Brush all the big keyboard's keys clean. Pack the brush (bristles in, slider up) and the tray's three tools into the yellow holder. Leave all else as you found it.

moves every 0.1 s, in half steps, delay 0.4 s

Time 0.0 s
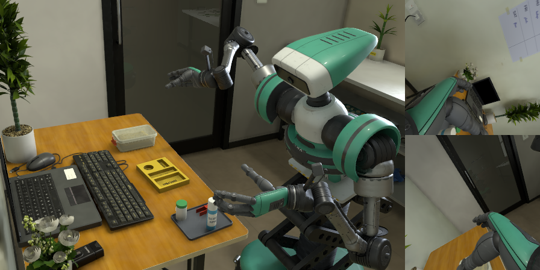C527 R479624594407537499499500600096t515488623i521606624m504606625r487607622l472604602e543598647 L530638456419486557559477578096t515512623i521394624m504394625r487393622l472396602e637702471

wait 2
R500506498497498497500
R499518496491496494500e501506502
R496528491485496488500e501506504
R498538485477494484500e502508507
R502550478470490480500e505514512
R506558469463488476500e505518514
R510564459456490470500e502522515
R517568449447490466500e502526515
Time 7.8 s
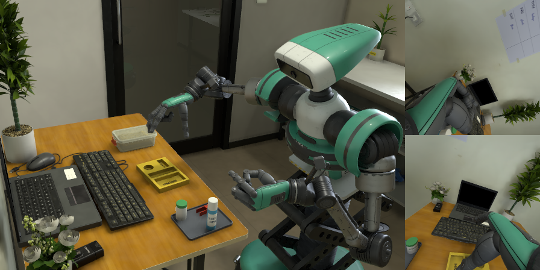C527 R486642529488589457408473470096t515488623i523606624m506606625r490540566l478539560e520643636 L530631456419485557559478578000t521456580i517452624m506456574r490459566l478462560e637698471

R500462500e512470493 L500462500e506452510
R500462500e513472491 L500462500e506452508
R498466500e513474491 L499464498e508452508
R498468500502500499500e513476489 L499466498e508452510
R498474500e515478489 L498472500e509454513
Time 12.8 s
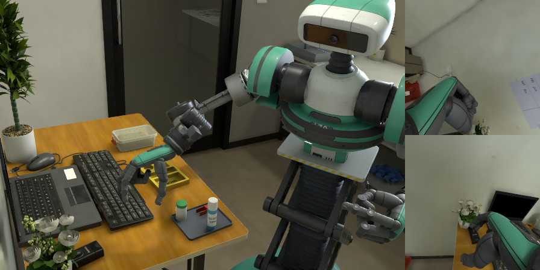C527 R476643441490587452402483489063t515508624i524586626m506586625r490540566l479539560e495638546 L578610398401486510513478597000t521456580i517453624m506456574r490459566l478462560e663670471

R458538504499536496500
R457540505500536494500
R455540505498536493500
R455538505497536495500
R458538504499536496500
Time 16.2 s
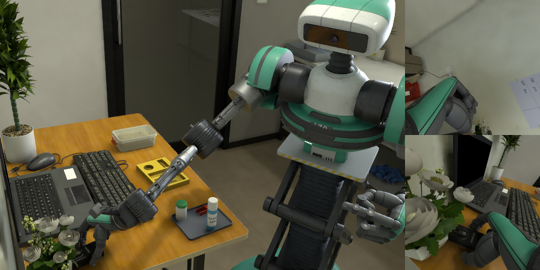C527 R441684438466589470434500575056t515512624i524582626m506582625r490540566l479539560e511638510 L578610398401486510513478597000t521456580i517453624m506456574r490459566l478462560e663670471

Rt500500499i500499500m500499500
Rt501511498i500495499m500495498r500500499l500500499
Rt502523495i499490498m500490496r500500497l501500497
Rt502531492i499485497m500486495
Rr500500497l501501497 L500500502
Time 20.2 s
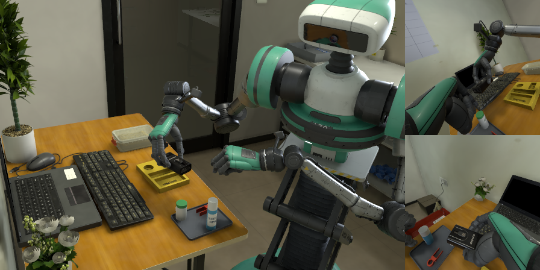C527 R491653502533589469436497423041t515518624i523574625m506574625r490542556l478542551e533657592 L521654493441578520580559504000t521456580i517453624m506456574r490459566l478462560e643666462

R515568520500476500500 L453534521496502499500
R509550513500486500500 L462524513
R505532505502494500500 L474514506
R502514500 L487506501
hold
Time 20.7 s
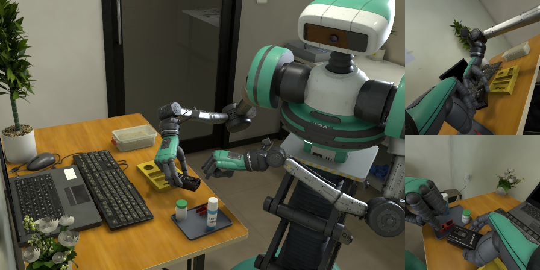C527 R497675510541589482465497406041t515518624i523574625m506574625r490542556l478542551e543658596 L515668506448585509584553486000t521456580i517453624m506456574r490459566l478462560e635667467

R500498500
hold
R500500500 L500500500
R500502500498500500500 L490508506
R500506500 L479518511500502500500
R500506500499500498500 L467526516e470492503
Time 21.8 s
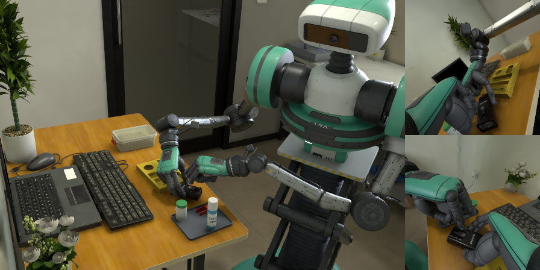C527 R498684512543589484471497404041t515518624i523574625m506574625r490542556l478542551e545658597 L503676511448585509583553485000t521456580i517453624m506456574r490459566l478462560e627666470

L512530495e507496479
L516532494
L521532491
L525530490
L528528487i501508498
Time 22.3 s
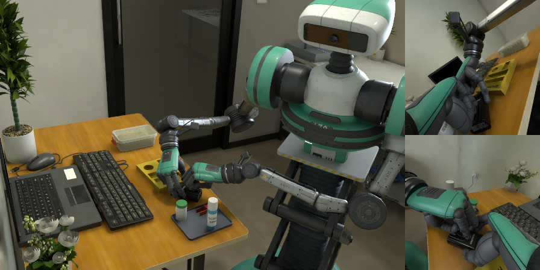C527 R498685512543589484471497404041t514518624i523574626m506574625r490542556l478542551e545658596 L501683512447584510583554485000t521456580i517450625m506456574r490459566l478462560e623663468

L528524487i502512497
L526516486i502517496
L522506487i503521495
L513490491i503522495
L508472494i503520494
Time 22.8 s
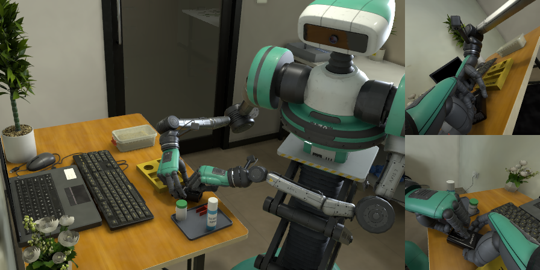C527 R499685512543589484472497404041t516519624i523574626m506574625r490542556l478542551e545658596 L506685511446583510582555485000t521456580i515435628m506456574r490459566l478462560e628664465

L514460493i503519494
L525456492i503515494
L529464491i500499500
L529474491
Rt500530491i499484496r500501499 L517486496i500498501
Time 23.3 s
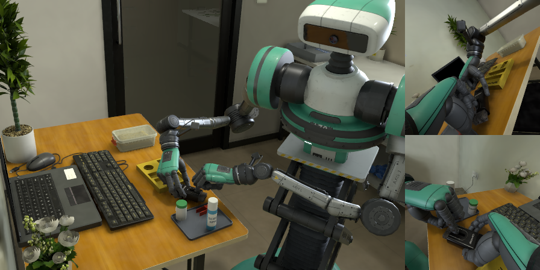C527 R498685512543589484471496404041t516518624i523574626m506574625r490542556l478542551e545658596 L510680510447584509583554485000t521456580i518455623m506456574r490459566l478462560e630664462

Li500498501
L500500500
Li499498501
L502498499i499498501
R500496500 L509490498
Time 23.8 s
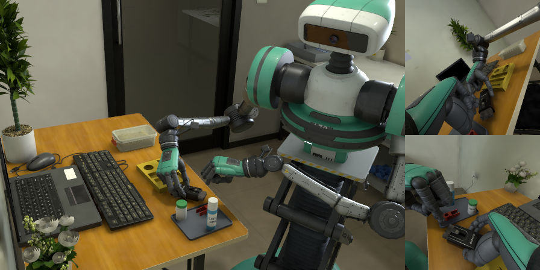C527 R498684512543589484471497404041t515518624i524574626m506574625r490543556l478542551e545658596 L516674508448585509583553485000t521457580i518456623m506456574r490459566l478462560e634663458

R500494500t504531492i499486497 L517480496
R500488500 L533468492e519488476
R500480500 L542462490e524486471
R496466501500500502500 L537464491e522490479
R488454505501502504500 L526474494
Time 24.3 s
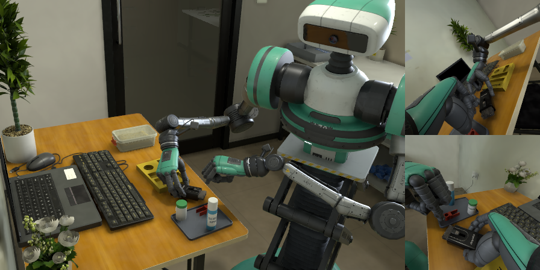C527 R498684512543589484471497404041t514518624i524573625m506574625r490543556l478542551e545658596 L517672508448585509583553485000t521456580i517453624m506456574r490459566l478462560e635663458

R476440514506504510500 L513486497
R462428521509506515500
R450422526511508519500
R443422529513510522500
R438422532512510524500
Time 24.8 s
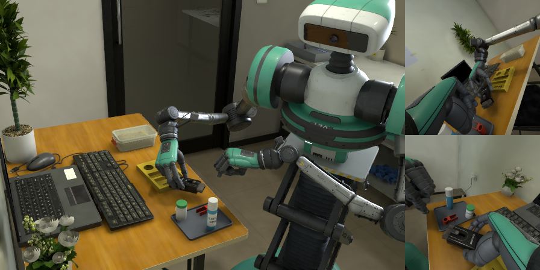C527 R496676513541590484470497405041t515518624i524573625m506574625r490543556l478542551e543657597 L526664506448585509583553485000t521456580i517453624m506456574r490459566l478462560e640661453

R438422532514508524500
R440424532514508524500
R438426532514510524500
R433440534514510526500
R428456539514510526500
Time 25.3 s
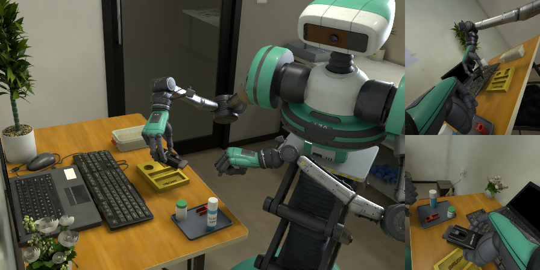C527 R481656521521597492463500407041t515518624i524573625m506574625r490543556l478542551e532651599 L526664505448585509583553485000t521456580i517453624m506456574r490459566l478462560e640660453

R423476544516510527500
R418490545516510527500
R416500546516510527500
R413502548516510527500t504531491i498485496m499486496
R413502548515510529500
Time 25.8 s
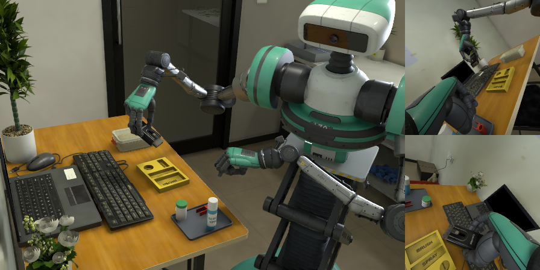C527 R462641531498600504454502411041t515518624i524573625m506574625r490543556l478542551e520642600 L526664505448585509583553485000t521456580i517453624m506456574r490459566l478462560e640660453

R413504548515510529500
R414514546515512529500
R416526544516512527500
R421540544516510527500e506498508
R425552543516508527500
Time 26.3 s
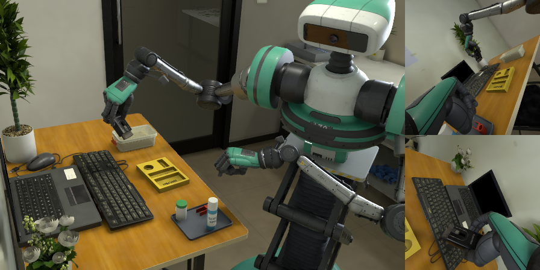C527 R436640545473594520444501417041t516518624i524574625m506574625r490543556l478542551e516637600 L526664506448585509583553485000t521456580i517453624m506456574r490459566l478462560e640660453

R427558541516510527500
R427558541514510526500
R430558538514508526500
R435554535512506524500
R452540525510506519500
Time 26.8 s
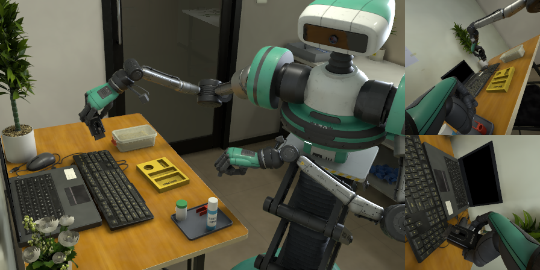C527 R416649556456583534437499423041t516518624i524574625m506574625r490543556l478542551e516637601 L526664506448585509583553485000t521456580i517453624m506456574r490459566l478462560e640661453

R469526515507504512500
R486514507
hold
R502502500500500502500
hold
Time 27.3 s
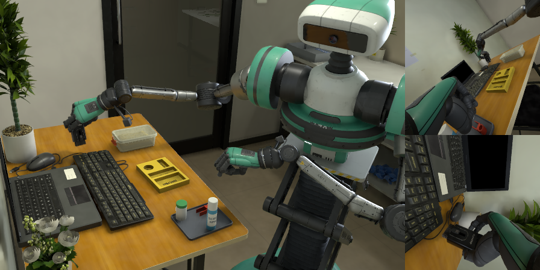C527 R399660565445570546432494427041t516518624i524574625m506574625r490543556l478542551e515639599 L526664506448585509583553485000t521456580i517453624m506456574r490459566l478462560e640661453

hold
R502508499502498499500t502530492
R505518497506498500500
R504522499
R500520498
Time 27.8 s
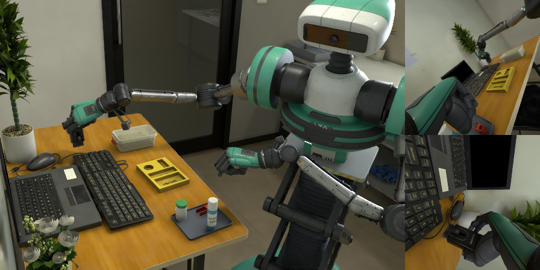C527 R397662565443568547432493427041t516518624i524574625m506574625r490543556l478542551e515639598 L526664506448585509583553485000t521456580i517453624m506456574r490459566l478462560e640661453

R500516500
R503512497
R514506477
R527500451
R542498424t501530492
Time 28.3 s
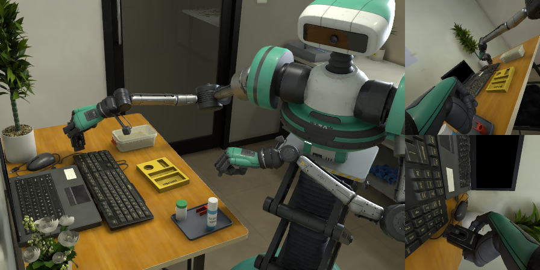C527 R398666565443567548432495427041t516518624i524574625m506574625r490543556l478542551e516640598 L526664506448585509583553485000t521456580i517453624m506456574r490459566l478462560e640661453

R553498408
R558498401
R558498401e493512480
R557500401
R557500401
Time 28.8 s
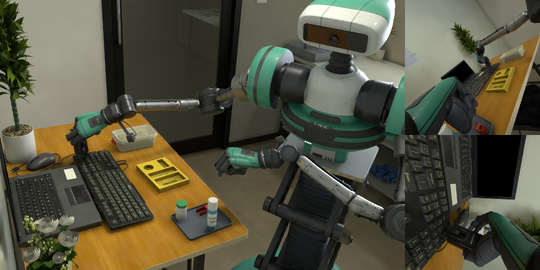C527 R405667553443567548432495427041t515518624i524574625m506574625r490543556l478542551e517643596 L526664506448585509583553485000t521456580i517453624m506456574r490459566l478462560e640661453

R559500400
R559498400
R557498401
R557498401
R558498401
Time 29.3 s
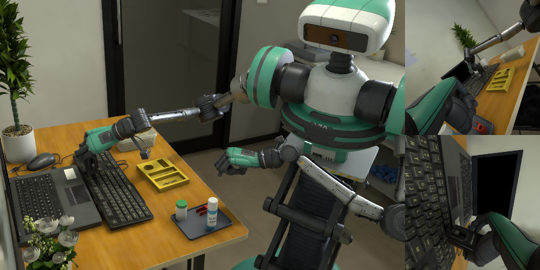C527 R421667527443567548432495427041t514518624i524574625m506574625r490543556l478542551e515648589 L526664506448585509583553485000t521456580i517453624m506456574r490459566l478462560e640661453

R558498401
R559498400
R559498400502498500500
R558498401
R557498405
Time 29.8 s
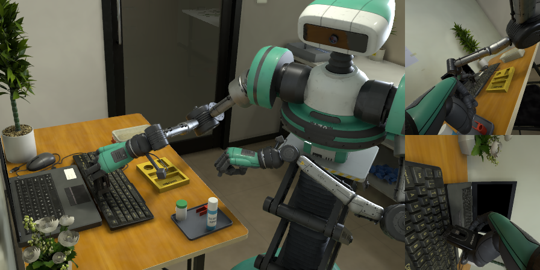C527 R437667500443567548432495427041t514518624i524574625m506574625r490543556l478542551e510652574 L526664506448585509583553485000t521456580i517453624m506456574r490459566l478462560e640661453

R550498418
R537498437
R519498466
Rt503531492
hold
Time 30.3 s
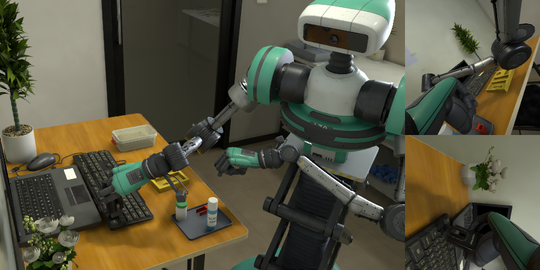C527 R453666473443567548432495427041t514518624i524574625m506574625r490543556l478542551e512658548 L526664505448585509583553485000t521456580i517453624m506456574r490459566l478462560e640661453

hold
R500504502498502500500
R497508503496504501500
R489506520
R478502538
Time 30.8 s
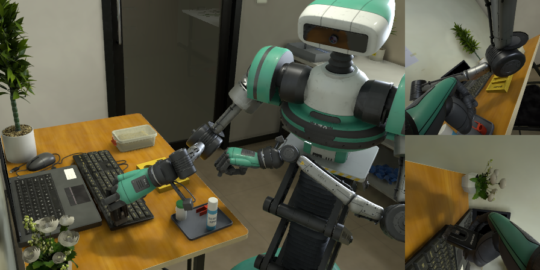C527 R456666468443567548432495426041t515518624i524574625m506574625r490543556l478542551e513658543 L526664506448585509583553485000t521456580i517453624m506456574r490459566l478462560e640661453

R467498557
R459500570e485488566
R455500577
R453498577
R455500577
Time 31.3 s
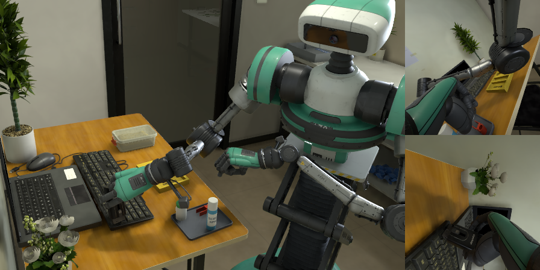C527 R452667474444568547431493428041t515518624i524574625m506574626r490543556l478542551e512658547 L526664505448585510583553485000t521456580i517453624m506456574r490459566l478462560e640661453

R456500575500502500500
R463498563
R474498545
R496498509
R518498472
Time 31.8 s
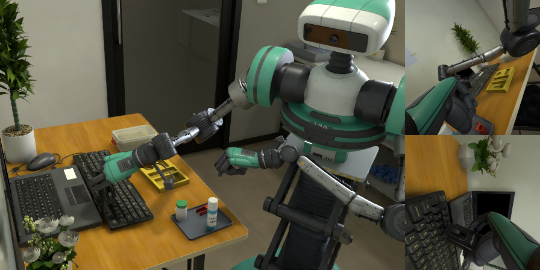C527 R440667494443568547431493428041t515518624i524574625m506574626r490543556l478542551e510655566 L526664505448585510583553485000t521456580i517453624m506456574r490459566l478462560e640661453

R533500443
R541500428
R545500423
R547500423
R546500425
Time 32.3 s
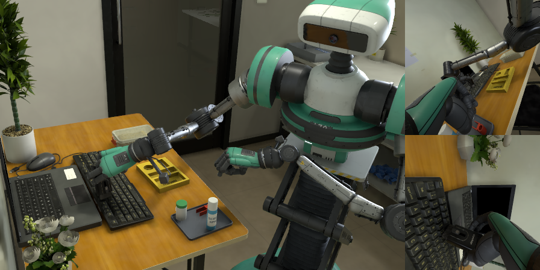C527 R439667497444568548431493428041t515518624i524574625m506574626r490543556l478542551e510653571 L526664506448585509583553485000t521456580i517453624m506456574r490459566l478462560e640661453

R544498427
R537498437
R526498455
R500500498
R477502542
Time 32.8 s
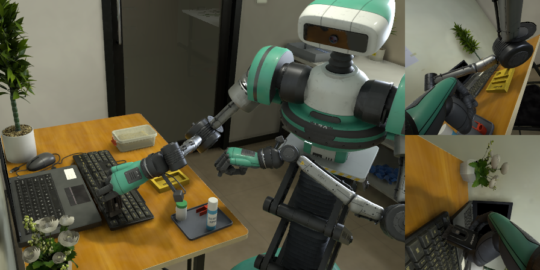C527 R450667477444568548431493428041t515518624i524574625m506574626r490543556l478542551e511657553 L526664506448585509583553485000t521456580i517453624m506456574r490459566l478462560e640661453

R455500577e483488574
R445500593
R441498600
R441500600
R442498599
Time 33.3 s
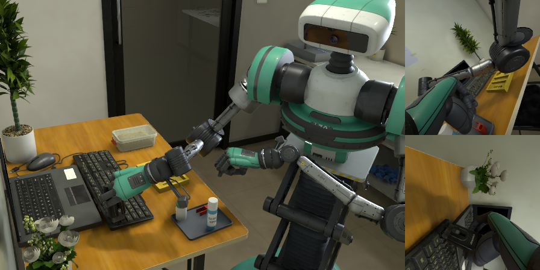C527 R450667478444568548431493428041t515518624i524574625m506574626r490543556l478542551e511657553 L526664505448585510583553485000t521456580i517453624m506456574r490459566l478462560e640660453

R442500599
R441500600
R443498601
R443498599
R443500599
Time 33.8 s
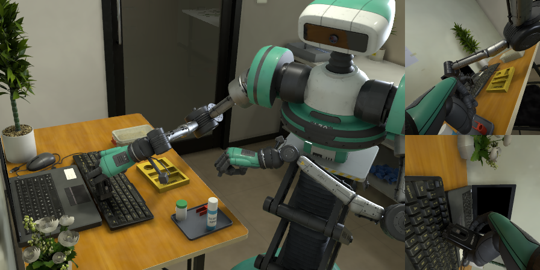C527 R436667501444568547431493428041t515518624i524574625m506574626r490543556l478542551e509653572 L526664505448585510583553485000t521456580i517453624m506456574r490459566l478462560e640660453

R443502601
R443500599
R443500599
R443500599500500500500
R443500599
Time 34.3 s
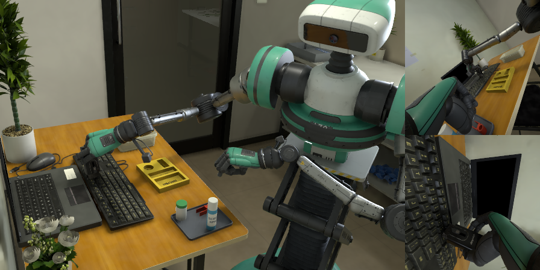C527 R420667528444568548431493428041t515518624i524574625m506574626r490543556l478542551e513647588 L526664505448585510583553485000t521456580i517453624m506456574r490459566l478462560e640660453

R444500595
R454500581500500502500e496476517
R469498558
R495498511
R522498464
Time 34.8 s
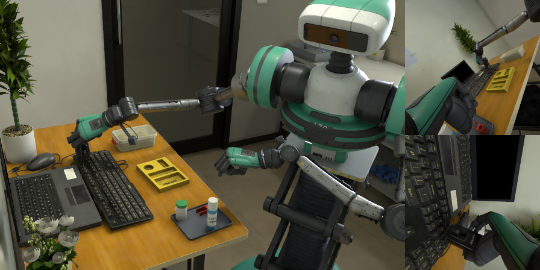C527 R403668556444568548431494428041t515518624i524574625m506574626r490543556l478542551e516641597 L526664506448585510583553485000t521456580i517453624m506456574r490459566l478462560e640660453

R542496426
R553498406
R557500399
R557498399
R558498401
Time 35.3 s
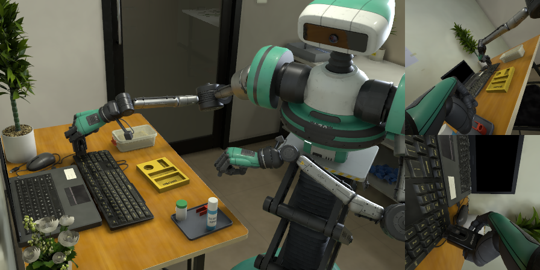C527 R402668558443568547431493428041t515518624i524574625m506574626r490543556l478542551e516640598 L526664506448585509583553485000t521456580i517453624m506456574r490459566l478462560e640660453

R558500401
R557500401e476508465
R557498401
R557500401
R557500399
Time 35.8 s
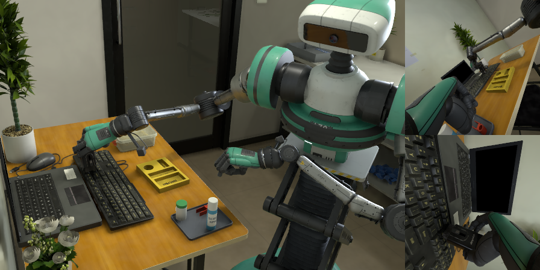C527 R418667532443568547431493428041t515518624i524574625m506574626r490543555l478542551e515645592 L526664506448585509583553485000t521456580i517453624m506456574r490459566l478462560e640660453

R559500400
R558500401
R558500401
R558500401
R559500400502500500500
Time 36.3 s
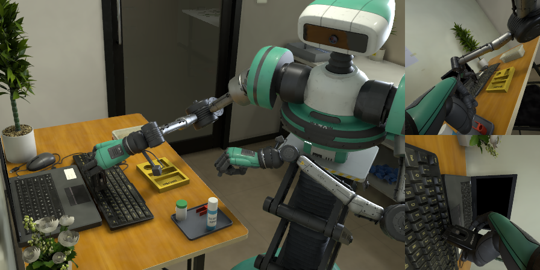C527 R433667505444568547431493428041t515518624i524574625m506574626r490543555l478542551e509649580 L526664506448585509583553485000t521456580i517453624m506456574r490459566l478462560e640661453

R558500403
R550500418
R536500439
R519500468
R507500489
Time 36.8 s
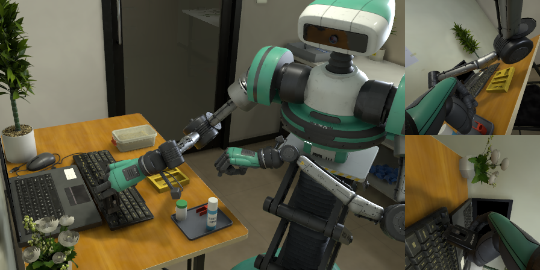C527 R450667477444567548431493428041t515518624i524574625m506574626r490543555l478542551e510657552 L526664505448585509583553485000t521456580i517453624m506456574r490459566l478462560e640661453

hold
Rt504531491i498485497m500485495
R497498505
R485500525502498500500
R472502551503498503500
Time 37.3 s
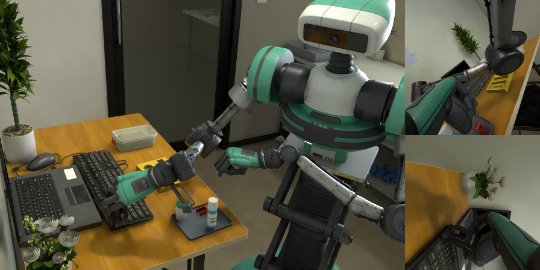C527 R455667468444567548431493428041t515518624i524574625m506574626r490543555l478542551e512657544 L526664506448585509583553485000t521456580i517453624m506456574r490459566l478462560e640661453

R456500575
R445500591e483480589
R441500600t500530491
R441500600
R441500600
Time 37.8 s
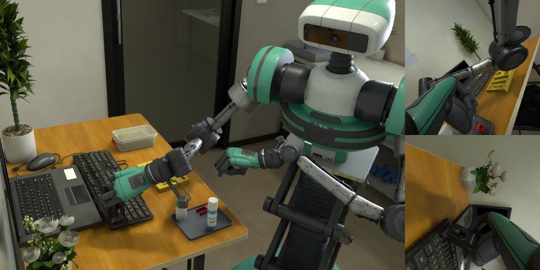C527 R451667475442566548432493427041t517519624i523575625m506574626r490543555l478542551e510657549 L526664505448585510583553485000t521456580i517453624m506456574r490459566l478462560e640661453

R442498599
R443498601
R443498601
R443500599
R443500599
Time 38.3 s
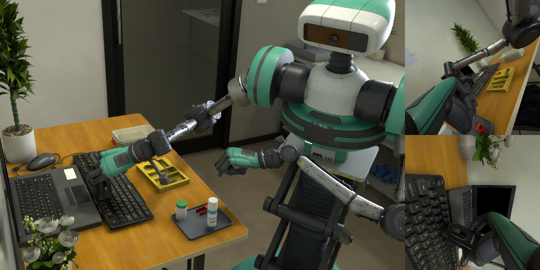C527 R436667501442566548432493427041t516519624i523574625m506574626r490543555l478542551e508650573 L526664505448585510583553485000t521456580i517453624m506456574r490459566l478462560e640660453

R443500601
R443500601
R443500599
R443500599
R443500599e506480524
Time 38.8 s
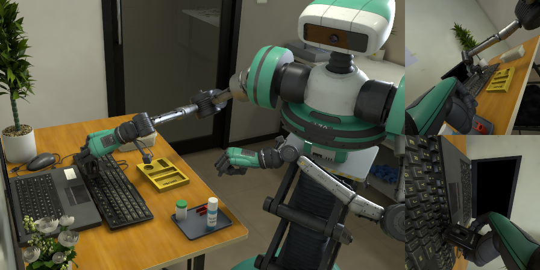C527 R418668530442566548432494427041t515519624i523574625m506574626r490543556l478542551e513643593 L526664505448585510583553485000t521456580i517453624m506456574r490459566l478462560e640660453

R444500597e501476521
R452498581500500502500e498480514
R467498557
R495500511500500500500
R522498462
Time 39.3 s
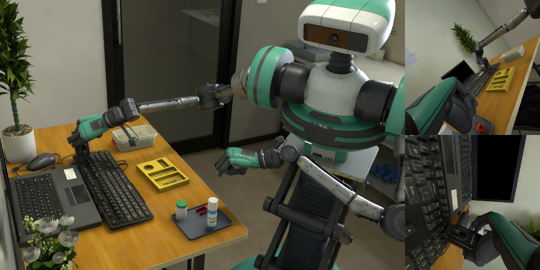C527 R403668556442566549432494427041t515519624i523574625m506574626r490543555l478542551e516639599 L526664505448585510583553485000t521456580i517453624m506456574r490459566l478462560e640661453

R544498425
R555498407
R558498401
R557498401
R557500399e480508474
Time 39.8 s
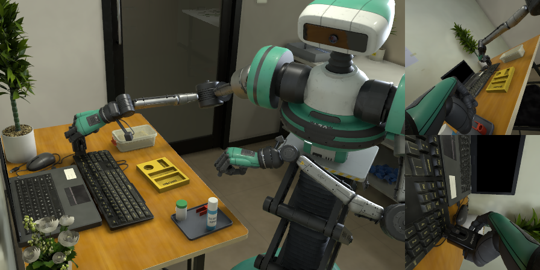C527 R402668558442566548432493427041t515519624i523574625m506574626r490543556l478542551e516638600 L526664506448585509583553485000t521456580i517453624m506456574r490459566l478462560e640660453

R557500399
R557500401
R557498401500500500500
R558498401t501530492
R558500401
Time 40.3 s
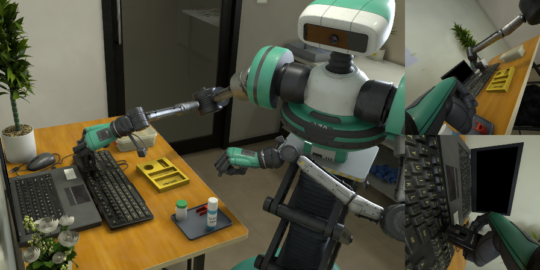C527 R419668529442566548432493427041t515519624i523574625m506574626r490543555l478542551e513643593 L526664506448585509583553485000t521456580i517453624m506456574r490459566l478462560e640661453

R559500400
R558502401
R557500401
R559500400
R559500400
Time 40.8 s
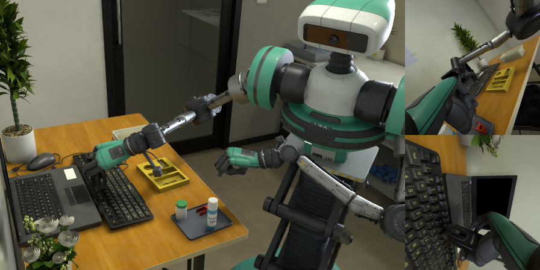C527 R433667506442566548432493427041t514519624i523574625m506574626r490543555l478542551e508646581 L526664506448585509583553485000t521456580i517453624m506456574r490459566l478462560e640661453

R558500403
R550500418
R544500441
R553502487
R561502528
